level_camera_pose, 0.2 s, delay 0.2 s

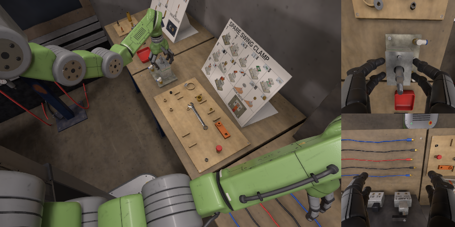R 233 548 118, 0 100 0, -46 0 89, 126, tips 18 -74 147, 18 74 147, -18 74 147, -18 -74 147. L -143 734 813, 0 100 0, -89 0 -45, 59, tips 19 38 147, 18 -37 146, -18 -36 146, -18 39 146. Base. Camera 817, -11 83 54, 99 14 0
R558637280500600500454500589126t500500500i500500500m500500500r500500500 L464683453500600500411500455059t500500500i500500500m500500500r500500500 B500500500

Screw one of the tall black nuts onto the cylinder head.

L464676453500600500411500455051t500496500i500504500m500504500r500496500
